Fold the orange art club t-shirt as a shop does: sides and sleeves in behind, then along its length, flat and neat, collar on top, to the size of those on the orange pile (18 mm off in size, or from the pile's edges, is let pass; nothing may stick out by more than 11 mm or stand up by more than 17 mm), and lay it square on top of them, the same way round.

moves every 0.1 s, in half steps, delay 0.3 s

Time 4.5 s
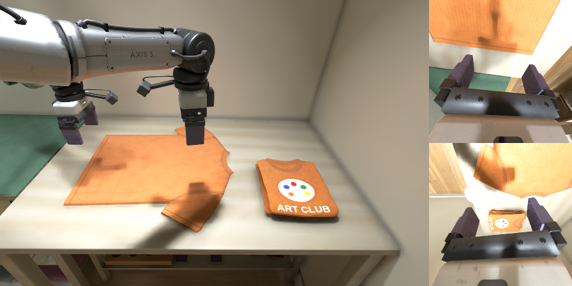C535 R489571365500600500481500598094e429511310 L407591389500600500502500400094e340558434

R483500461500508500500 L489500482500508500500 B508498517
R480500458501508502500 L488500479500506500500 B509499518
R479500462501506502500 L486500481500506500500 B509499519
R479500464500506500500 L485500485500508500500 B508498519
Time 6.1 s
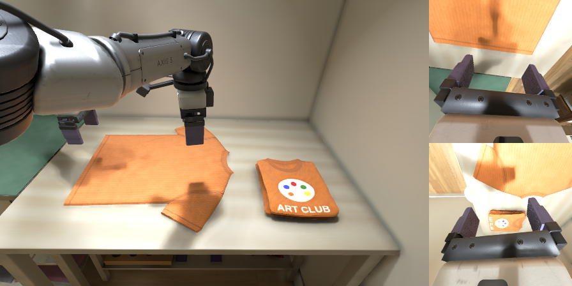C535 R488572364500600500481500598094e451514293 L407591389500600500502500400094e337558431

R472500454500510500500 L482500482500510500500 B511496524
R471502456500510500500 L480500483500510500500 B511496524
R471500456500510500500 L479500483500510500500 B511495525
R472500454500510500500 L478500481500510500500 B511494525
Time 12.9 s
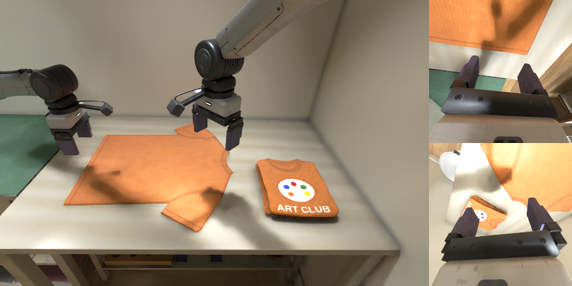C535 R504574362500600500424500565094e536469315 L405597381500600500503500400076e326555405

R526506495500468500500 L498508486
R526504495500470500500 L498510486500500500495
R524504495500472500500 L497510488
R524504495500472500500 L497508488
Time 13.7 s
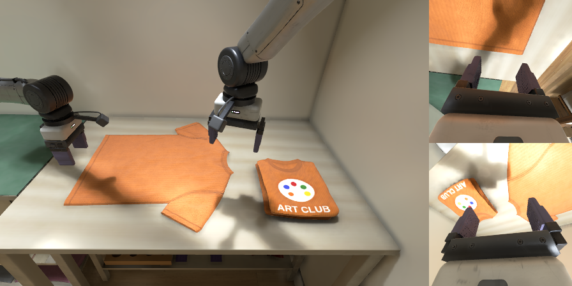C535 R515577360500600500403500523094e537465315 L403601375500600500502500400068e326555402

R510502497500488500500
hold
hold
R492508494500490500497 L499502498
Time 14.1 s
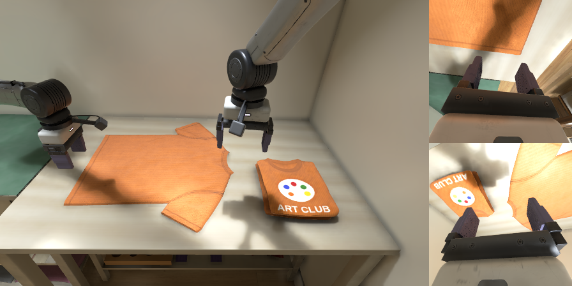C535 R519578359500600500400500508094e537465315 L403603373500600500502500400065e326555401

R482516488500478500500 L499506496500500500497
R478520488500474500500 L498506494
R480520487500472500500 L500506494498498501495
R480520487499470498492 L500508494
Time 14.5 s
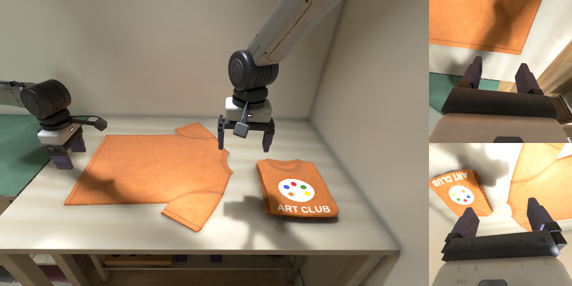C535 R518579358500600500400500501094e537466315 L403603373500600500502500400065e326555401

R479520485499470498487 L500510492500500500500
R477522486500470500500 L498510492
R479524485500470500496 L500510492500500500496
R480524487500468500500 L500510492
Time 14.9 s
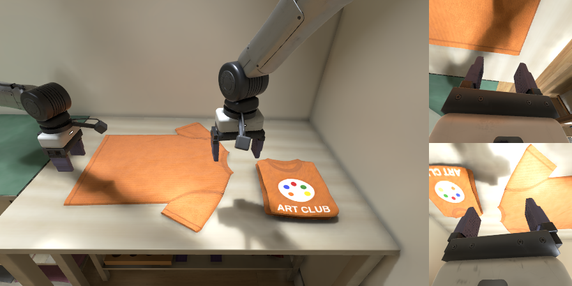C535 R513583355501600500402501479079e536471315 L403605371500600500503500400060e326555400

R480524487498466501496 L500512492500498500497
R478526488498466501500 L500512492
R477526486500466500495 L499512490
R479526485500466500500 L501512489
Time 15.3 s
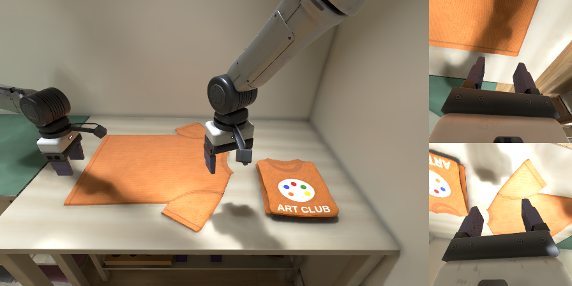C535 R509588352501600500410501456070e535476314 L403607369500600500503500400053e327554399

R482528487500466500495 L501512489500500500495
R482528488500466500500 L499512490
R480528487500466500496 L499512490500498500497
R480528487500466500500 L499514490
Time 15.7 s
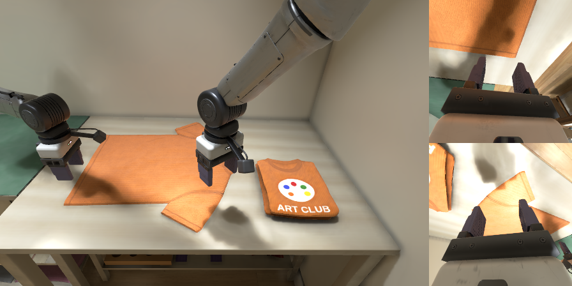C535 R504594349500600500423500436065e534480314 L403610367500600500503500400053e327554398

R482528488500466500496 L499512490
R484528488500466500500 L499512490
R484528488500468500495 L500512492500500500496
R485528490500468500500 L500510492
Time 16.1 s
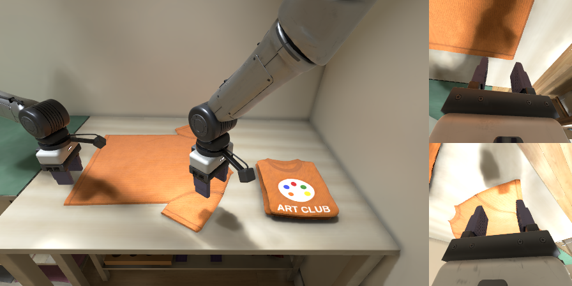C535 R499601346500600500445500416052e532488314 L403613365500600500504500400045e328554396

R485528492500468500496 L500510492
R485528492500470500500 L500510492
R487526491500470500496 L500510494500498500496
R487526491500472500500 L500508494
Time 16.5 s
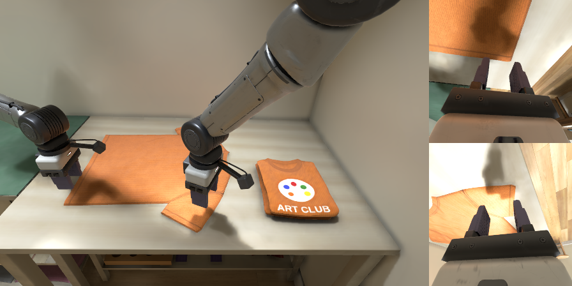C535 R496606344500600500465500406047e531493314 L402615363500600500504500400041e329554395

R489526491500472500497 L500506494
R490526493500472500500 L498506494
R492522494499476498500 L499506496
R495512495499486498500 L499504498
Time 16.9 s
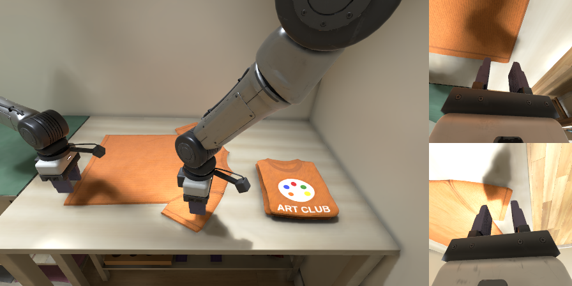C535 R493613342500600500490500400036e528500314 L402617361500600500505500400037e330554394

R498504499500496500500
hold
hold
R501504502 L500504500
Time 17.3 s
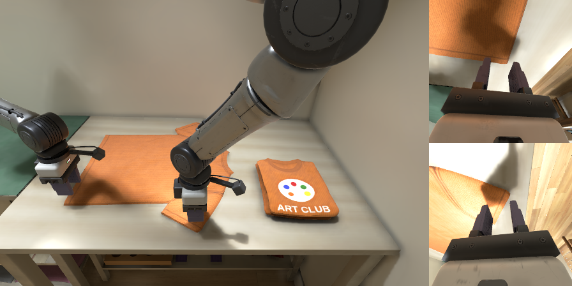C535 R491617341501600500505500400036e527502315 L402618361499600500505500400037e330554394

R502508501 L500508500500500500497
R502516501 L500514500e505502509
R501522502 L498520501
R501526502 L498524501499500498500
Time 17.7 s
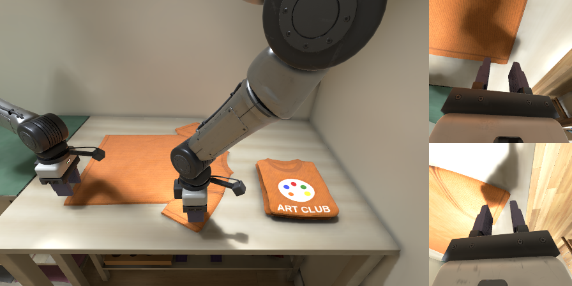C535 R491618341501600500505500400036e527503315 L402619361499600500505500400037e330554394

R502530499501500502497 L498526501
R502528499e495520512 L498524501
R501524502 L500522500
R501518502 L500516500
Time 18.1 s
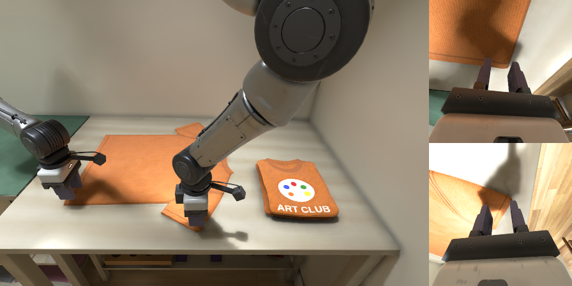C535 R492623341500600500505500400036e526506316 L402624361500600500505500400034e331555395

R500512500 L500510500
hold
hold
hold
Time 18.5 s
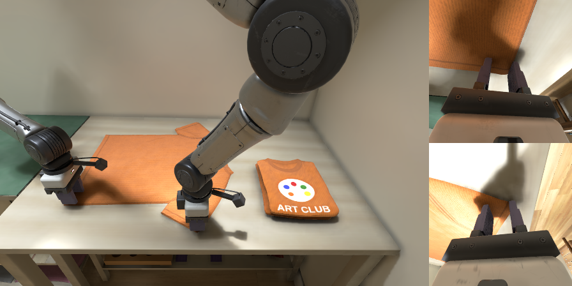C535 R492628342500600500505500400033e524510318 L402628361500600500505500400034e332555395

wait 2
R500502500 L499502498
L499504498
R500502500
R500502500
L501502502
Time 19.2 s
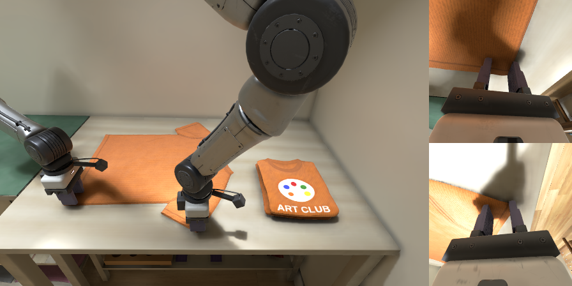C535 R492628342500600500505500400033e524511318 L402628361500600500505500400034e332555395

R500502500
R500502500 L500502500
L500502500
R500502500 L500504500
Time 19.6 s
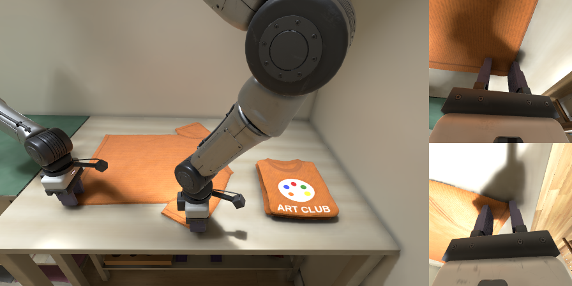C535 R492629342500600500505500400033e524511318 L402629361500600500505500400034e332555395

hold
R500502500
R500502500
L498502501
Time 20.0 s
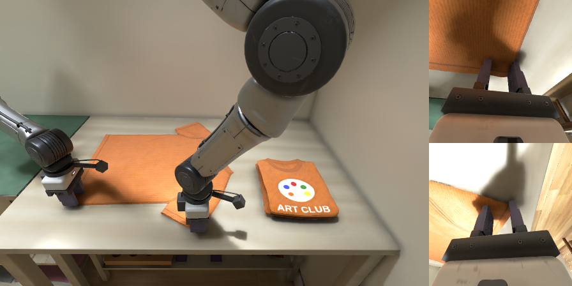C535 R492629342500600500505500400033e524511318 L402630361500600500505500400034e333555395

hold
L500500500
hold
hold
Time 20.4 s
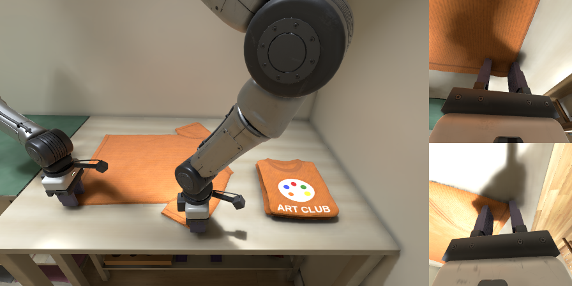C535 R492629342500600500505500400033e524511318 L402630361500600500505500400034e333555395

R500502500 L500502500
R500504500 L500504500
R500506500
L500502500
R500504500 L500504500
hold
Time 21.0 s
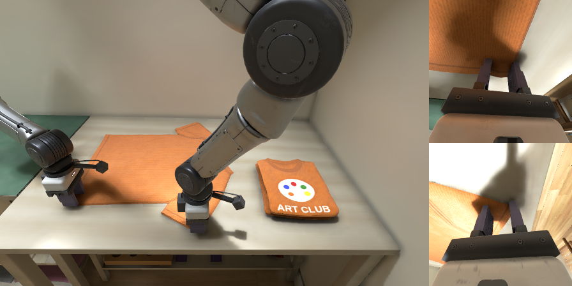C535 R492630342500600500505500400033e524512318 L402630361500600500505500400034e333555395

hold
R500502500
hold
R500504500
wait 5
R500504500500500500496 L500504500500500500495
hold
hold
L498504501
hold
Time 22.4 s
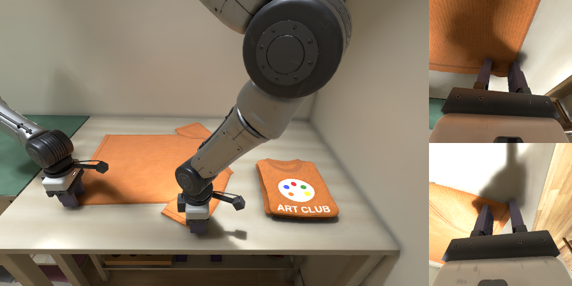C535 R492630342499600500505500400033e524512318 L402630361500600500505500400034e333555395

hold
R498502501499498498496 L498504501498500501496
R499504502 L499504502
R499504504500500500496 L497504503500500500496
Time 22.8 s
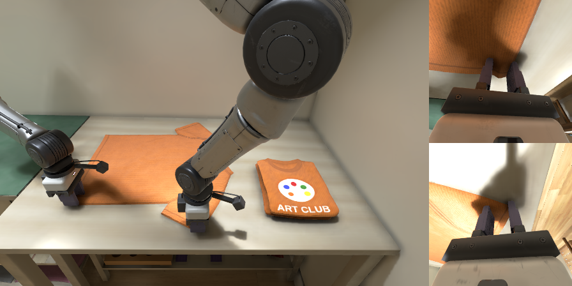C535 R492630342499600500505500400029e524512318 L402630361500600500505500400029e333555395

L497504505
R499504504500500500497 L497504505500500500497
R500504506 L498504507
R500504506500500500496 L498504507498500501496
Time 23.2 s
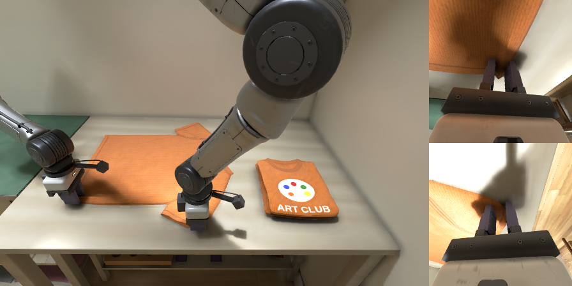C535 R492630342500600500505500400022e524512318 L402630361500600500505500400022e333555395

R498504509
R498504507502500499496 L498506507500500500496
R500506506
R500504506500500500497 L498504507500500500497
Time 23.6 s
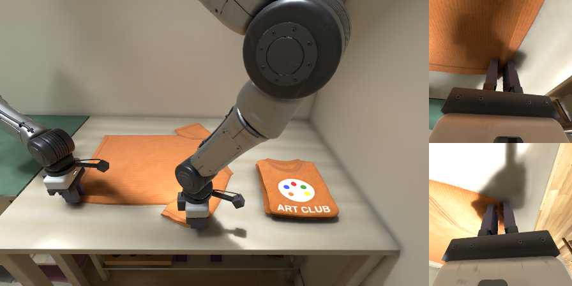C535 R492630343500600500505500400015e524512319 L402630362500600499505499400015e333555396

L496504509
R500506506500500500497 L496504509500500500497
R498504507
R498504507 L498506507
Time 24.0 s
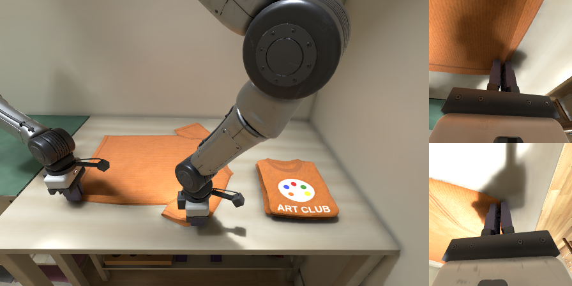C535 R492630344500600500505500400007e524513319 L402630363500600499505499400006e332555396

L498506507
hold
R499504504500500500490 L498506507
hold
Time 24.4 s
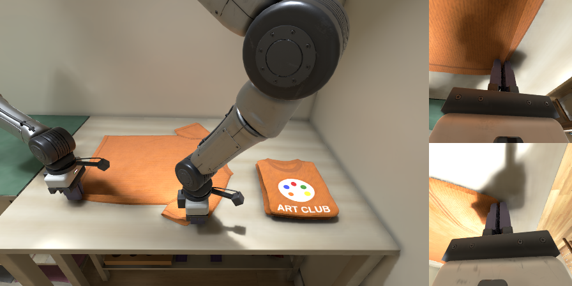C535 R492630345500600500505500400004e524513319 L402630363500600499505499400005e332555396

hold
R501506502
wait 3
R499498502 L498504507
R499490502498498499500 L498500507
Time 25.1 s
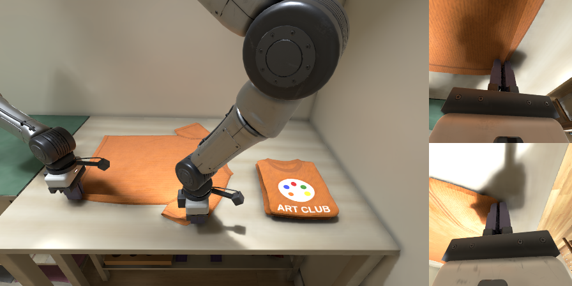C535 R492630345500600500505500400003e524513320 L402630363500600499505499400005e332555397

R501486502 L499498504500498500500
R501480504496500499500 L501498502498498499500
R502478506496500499500 L501496502496500499500
R498478509496500499500 L499494504494500500500
R498476509494500500500 L499492504494500500500
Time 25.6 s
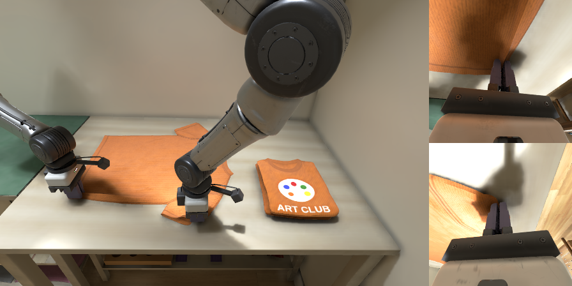C535 R492628345500600498506498400003e525511320 L401630364500600499506499400005e331555397

R499474513 L499492502
R501474516496500499500 L501492504496500499500
R499474519494500500500 L501492504494500500500
R498474523492500500500 L498492509492500500500
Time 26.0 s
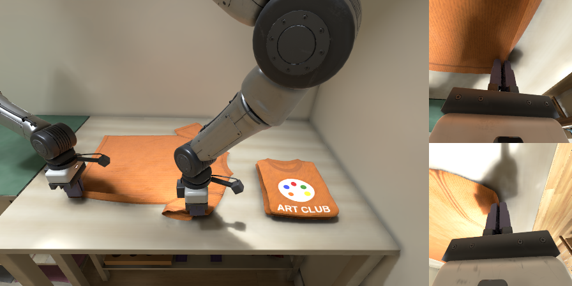C535 R492623347501600495506495400003e527509320 L401628365501600495506495400005e330555398

R499474525494500500500 L498492509492500500500
R498474530494500500500 L499492511494500500500
R497474532494500500500 L500490508494500500500
R496474538494500500500 L499490511494500500500
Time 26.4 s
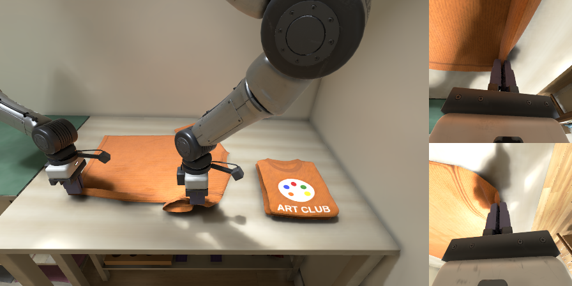C535 R492616352501599490506490401003e529506322 L401626366501599490506490401005e329555400

R497476540492500500500 L499492513494500500500
R498480544492500500500 L499494513492500500500
R499482546494500500500 L500494515492500500500
R497482547494500500500 L498494515493500498500
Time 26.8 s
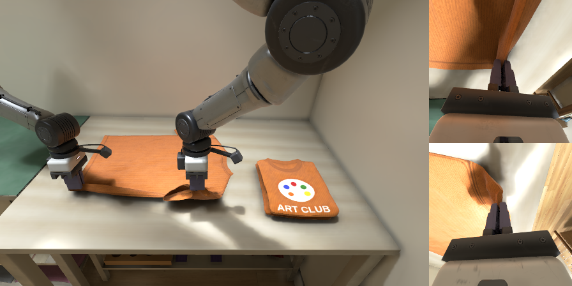C535 R491611358501599486506486401003e530506324 L401624368501599486506486401005e327555402

R495486549492500500500 L498494515493500498500
R498490551492500500500 L498494515492500500500
R498492551493500498500 L501494516492500500500
R497494549493500498500 L500496515494500500500
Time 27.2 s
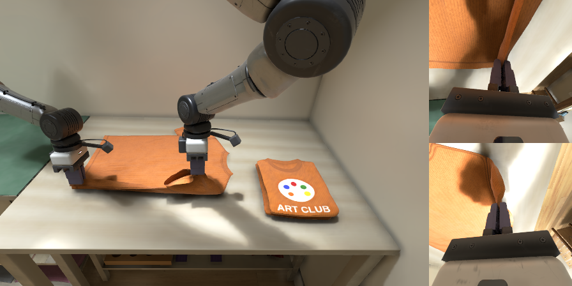C535 R491606368501598480506480402003e531509330 L401623371502598480506480402005e326555405

R495496549494500500500 L498498515494500500500
R497500547494500500500 L498500515494500500500
R499502546494500500500 L500500515494500500500
R498504544494500500500 L499498513494500500500
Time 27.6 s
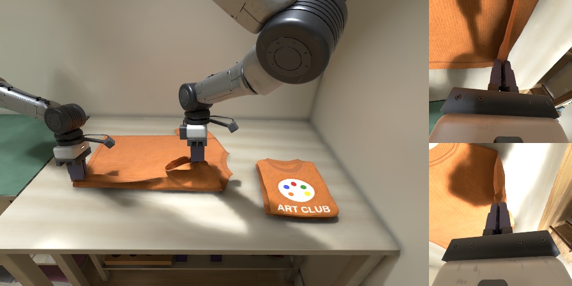C535 R490604381502597474506474404003e530515339 L401621375502597474506474404005e324555409

R497506540494500500500 L499500513494500500500
R496508538494500500500 L499500511494500500500
R497508534494500500500 L499500511494500500500
R499510532496500499500 L499502511494500500500
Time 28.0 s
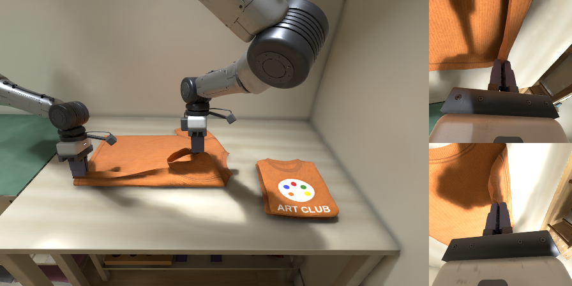C535 R489605391502595469505469405003e528520348 L401621378502595470506470405004e324555412

R498510530496500499500 L498502509496500499500
R499510525496500499500 L500502506496500499500
R498510523496500499500 L500502506496500499500
R500510521 L500502506496500499500
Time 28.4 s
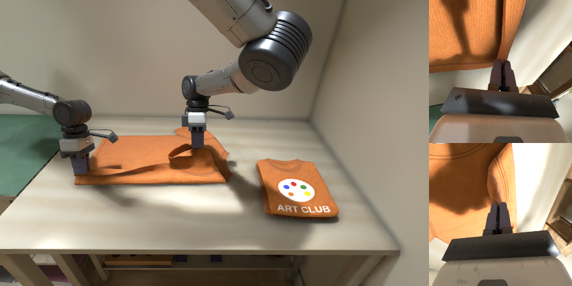C535 R489607397502594466505466406003e526523353 L400621380502594466506466406004e323555414

R499510517498500501500 L500502506
L501502502498500501500
R501502502
R500500500
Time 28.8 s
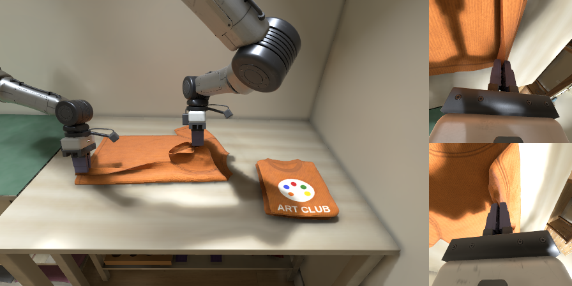C535 R489609403502593463505463407003e524526358 L400622382503593463506463407004e323554416

hold
hold
hold
R500502506496500499500 L500498500498502501500
R499504513494500500500 L502498499496502499500
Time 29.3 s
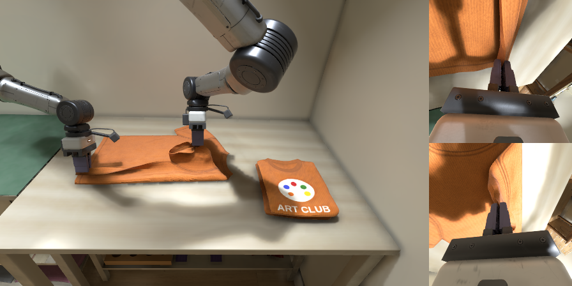C535 R489610404502593463505463407003e523526360 L400622382502593462506462408004e323554416

R499510519494500500500 L501500504494500500500
R499516519496500499500 L499502504494500500500
R498520521496500499500 L500504506494500500500
R498522521494500500500 L500506506494500500500
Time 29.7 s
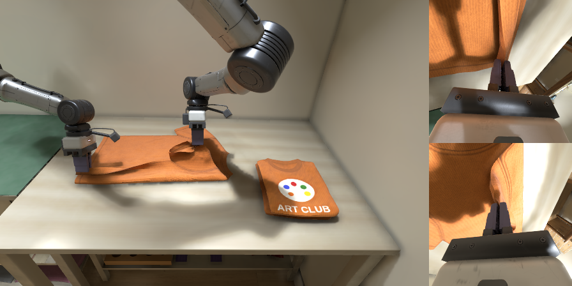C535 R488610406502592460505460409003e522527362 L401622382502592461505460408004e323555416

R499524519494500500500 L500506506494500500500
R499526517494500500500 L499506504494500500500
R499528513494500500500 L499508504494500500500
R499526511496500499500 L499508504496500499500
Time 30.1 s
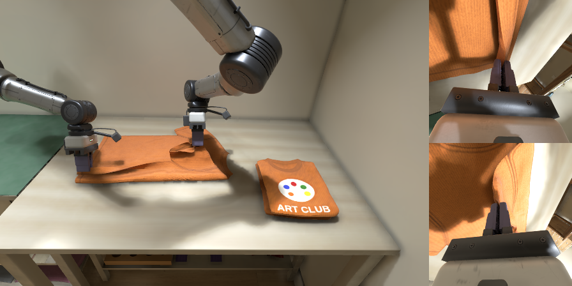C535 R488615410502590456505456410003e519530367 L401623383502590456505456410004e323555418

R500524508496498499500 L501506502496500499500
R499522504496498499500 L501506502496500499500
R499520502496500499500 L501506502496500499500
R501516502 L500504500496500501500
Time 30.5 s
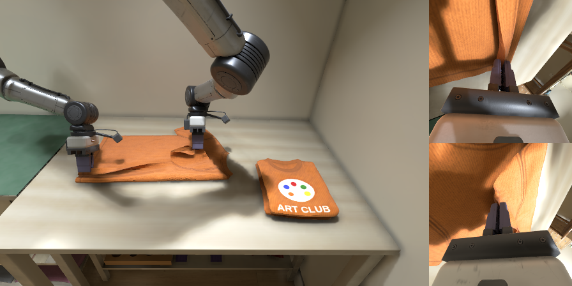C535 R488622413503588452505452413003e513534374 L400625384503588452505452412004e324555419

R500510500 L500502500
L500500500
hold
hold
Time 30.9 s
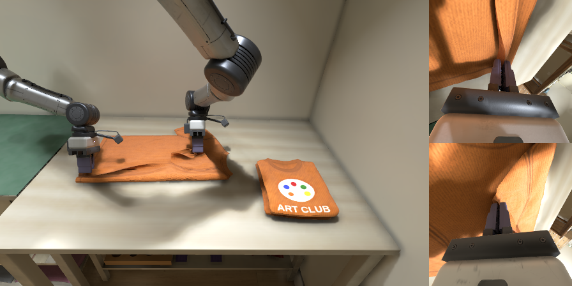C535 R488625414503587450505450414003e510536376 L400626384503587450505450413004e325555420

hold
R500500500498500501510 L500500500500500500510
R501498502498500501505 L500500500500500500504
R501498502500500500514 L500498500500500500512
R500498500
R500498500500500500520 L500498500500500500513
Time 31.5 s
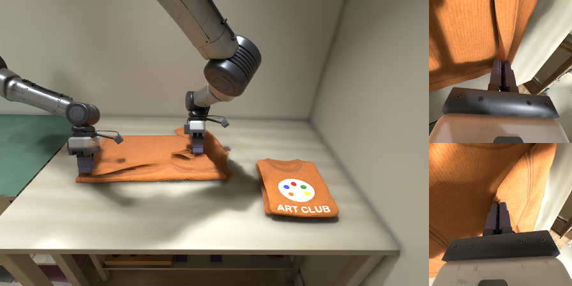C535 R488625413503586450505450414003e510536376 L400626384502587450505450413004e324555420

R500496500 L500496500
R501496502500500500518 L501496502500500500525
hold
hold
